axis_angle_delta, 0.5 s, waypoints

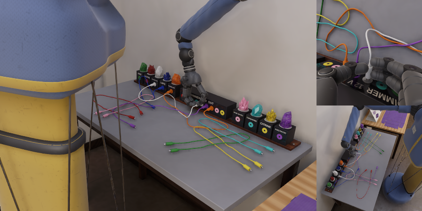R 677 -339 45, -19 -32 -93, 37 85 -37, 3, tips 0 -13 159, 15 11 160, -15 13 161. Base. Camera -837 -649 723, 86 30 -41, 34 -94 2

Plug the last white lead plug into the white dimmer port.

position: 0.7 -0.2 0.0; gripper: 0.0; thumb: 0.0 2.3 -1.7; index: 0.0 -1.8 -1.1; middle: 0.0 -2.1 -1.3
base: 0.0 0.1 0.0
